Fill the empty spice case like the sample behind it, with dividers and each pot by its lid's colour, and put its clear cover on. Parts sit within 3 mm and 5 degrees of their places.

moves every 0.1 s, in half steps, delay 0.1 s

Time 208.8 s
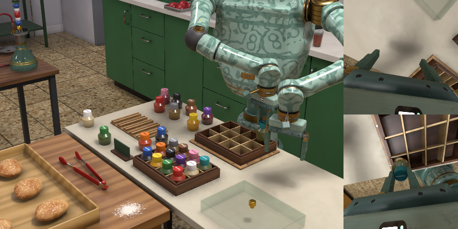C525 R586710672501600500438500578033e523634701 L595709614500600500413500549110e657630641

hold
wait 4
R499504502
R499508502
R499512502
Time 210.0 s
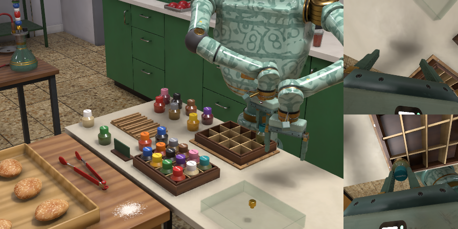C525 R586714672500600500438500578033e524637702 L595709614500600500413500549110e657630641

R500532500
R501524502
R500512500
hold
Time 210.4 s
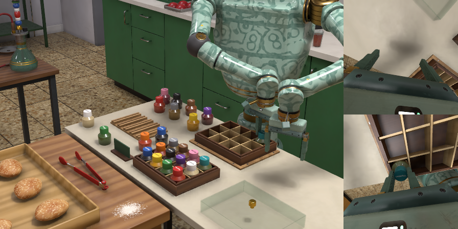C525 R586721672500600500438500579033e525641704 L595709614500600500413500549110e657630641

hold
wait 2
R502500501500500500510
hold
hold
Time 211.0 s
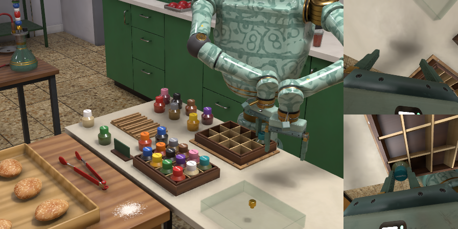C525 R586721672500600500438500578038e526641704 L595709614500600500413500549110e657630641

hold
R498490501
R498476501
R498452501500500500511
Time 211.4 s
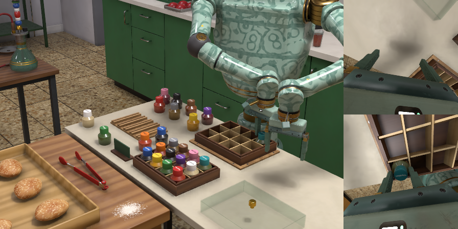C525 R586720672500600500438500578043e525641704 L595709614500600500413500549110e657630641

R496426501
R479422508
R452434516500502500500
R425454523500504500500
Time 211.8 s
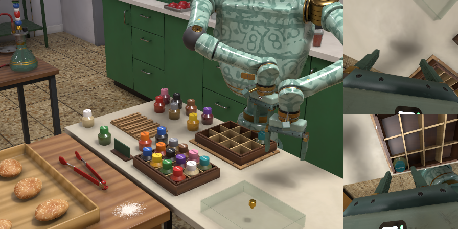C525 R584707673500600500438500578054e520632701 L595709614500600500413500549110e657630641

R407480530502506499500
R399496533502506499500
R399500533502506501500
R397502533502506501500
